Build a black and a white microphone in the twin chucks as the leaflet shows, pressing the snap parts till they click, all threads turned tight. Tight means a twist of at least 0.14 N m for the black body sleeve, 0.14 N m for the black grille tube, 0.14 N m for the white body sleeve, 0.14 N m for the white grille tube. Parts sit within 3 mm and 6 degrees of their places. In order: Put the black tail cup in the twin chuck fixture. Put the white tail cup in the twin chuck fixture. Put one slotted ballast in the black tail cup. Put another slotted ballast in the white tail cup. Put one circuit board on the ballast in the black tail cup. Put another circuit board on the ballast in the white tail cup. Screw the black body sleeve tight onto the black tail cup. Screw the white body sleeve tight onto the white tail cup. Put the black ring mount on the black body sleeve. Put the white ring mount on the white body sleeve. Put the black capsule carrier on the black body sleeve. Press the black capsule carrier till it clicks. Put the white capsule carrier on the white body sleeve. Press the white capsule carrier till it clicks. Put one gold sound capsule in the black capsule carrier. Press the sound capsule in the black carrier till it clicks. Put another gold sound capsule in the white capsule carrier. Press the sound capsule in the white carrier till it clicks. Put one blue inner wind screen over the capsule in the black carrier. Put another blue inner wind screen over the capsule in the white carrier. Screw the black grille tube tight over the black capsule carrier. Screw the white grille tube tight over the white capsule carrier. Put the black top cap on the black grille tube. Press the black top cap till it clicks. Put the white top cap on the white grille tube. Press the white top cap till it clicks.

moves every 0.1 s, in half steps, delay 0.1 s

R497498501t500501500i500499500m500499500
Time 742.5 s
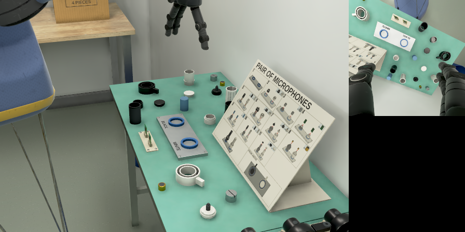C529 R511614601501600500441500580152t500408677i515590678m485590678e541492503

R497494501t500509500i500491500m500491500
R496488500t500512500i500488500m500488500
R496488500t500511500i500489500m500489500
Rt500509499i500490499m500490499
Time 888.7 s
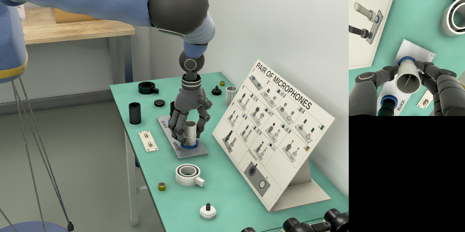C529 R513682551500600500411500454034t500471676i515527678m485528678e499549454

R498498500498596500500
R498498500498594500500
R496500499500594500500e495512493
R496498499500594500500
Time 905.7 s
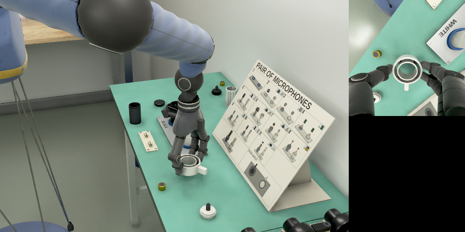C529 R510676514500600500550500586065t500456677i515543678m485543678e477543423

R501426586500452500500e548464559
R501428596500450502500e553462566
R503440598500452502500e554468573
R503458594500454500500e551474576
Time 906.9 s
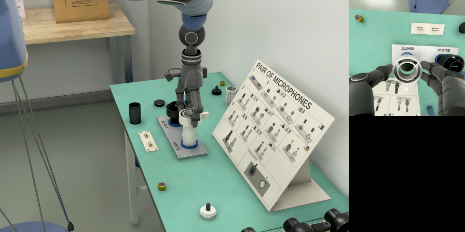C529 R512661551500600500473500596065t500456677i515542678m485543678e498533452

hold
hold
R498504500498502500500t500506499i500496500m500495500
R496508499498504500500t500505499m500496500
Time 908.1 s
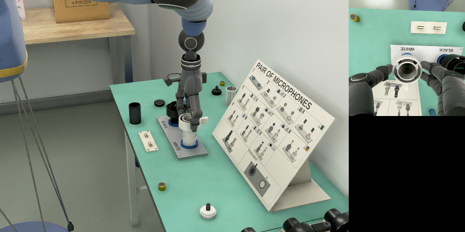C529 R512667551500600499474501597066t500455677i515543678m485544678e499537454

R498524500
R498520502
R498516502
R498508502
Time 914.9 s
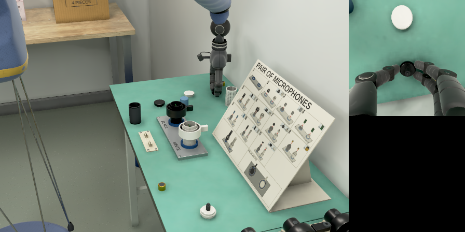C529 R544686653500600500500500600033t500472676i515528678m485528678e509555559

R477458467
R468454450e516468442
R457452435e517466426
R449454424e516470413
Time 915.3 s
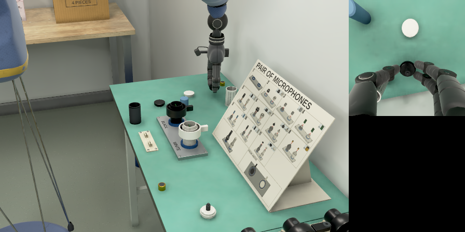C529 R538677645501600500501500600034t500472676i515528678m485528678e513548544

R448454417e514472411
R444458415
R444458415
R443460412
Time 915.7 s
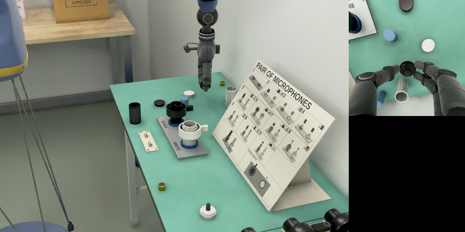C529 R527668627501600500500499600033t500472676i515528678m485528678e515542523

R443462412e500474411
R443464412e496474412
R445464413e493478415
R446468415
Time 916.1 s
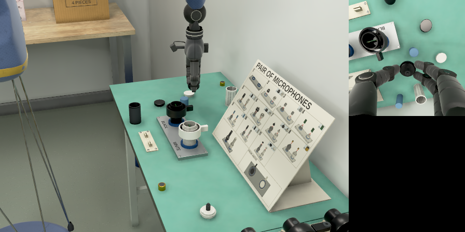C529 R514661607501600501500499600033t500472676i515528678m485528678e514536503

R449470422
R453484433e488470443
R463488445e489458461
R474498465e492480474
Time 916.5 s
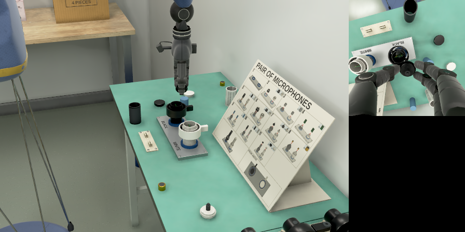C529 R504656591501600501500499600033t500472676i515528678m485528678e512529490

R484508479
R492508490
hold
R498498500
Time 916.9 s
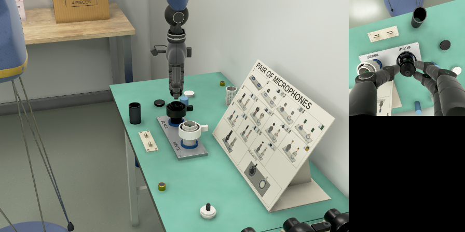C529 R502657587500600500501500600033t500472676i515528678m485528678e511529488

hold
R496498501
R496506501
R498516500498500502500
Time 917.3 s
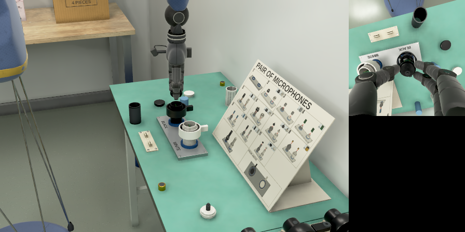C529 R501658587500600500501500600033t500472676i515528678m485528678e511530488

R498520500
R498518502
R498514502
R496510499
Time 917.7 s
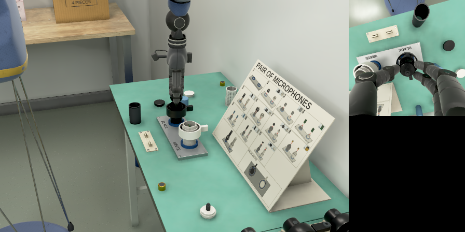C529 R502662586499600499501501600033t500472676i515528678m485528678e512533489

R496506499
hold
hold
hold
R498500502t500507499i500495499
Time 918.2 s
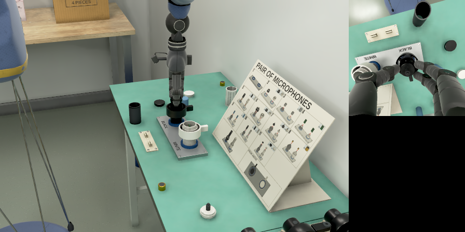C529 R501663586499600499501501600033t500472676i515528678m485528678e512534489

R498504502t500505499i500496499m500497499
R498504502t500504499i500497499
R498502502m500498500
R498502502t500503499i500498499
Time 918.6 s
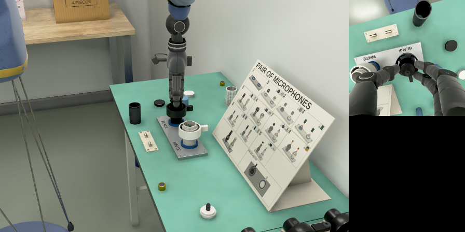C529 R502665586499600499501501600034t500471677i515528678m485528678e512535489

R498504502m500498500
R498504502i500498500
R498502502
R498500502t500502500m500498500
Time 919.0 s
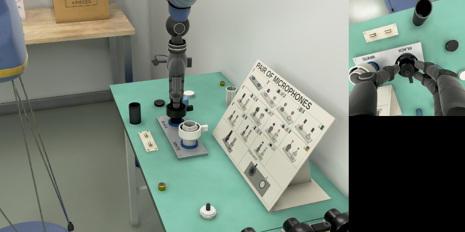C529 R502666586499600499500501600035t500471677i515528678m485528678e512535490

R496500501
hold
R498500500m500499499
hold
hold
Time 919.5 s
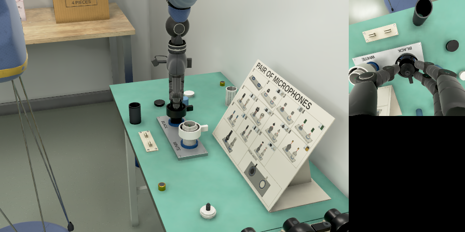C529 R501666586499600499500501600035t500471677i515528678m485529678e512536490

Rt500502499i500499500m500499500
Rt500501500
Rt500499500i500501500m500501500
Rt500497500i500502500m500502500
Rt500496500i500504500m500504500
Rt500496500i500504500m500504500
Rm500502500
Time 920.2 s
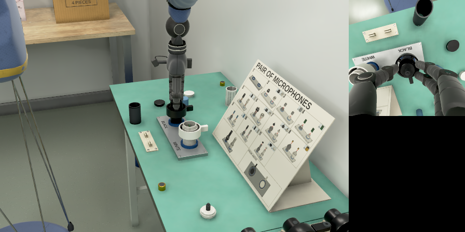C529 R502667586499600499501501600042t500467677i515532679m485532678e512536490

Ri500501500
R498492502
R498474502500500498500e498484489
R496454501502500498500e495468485
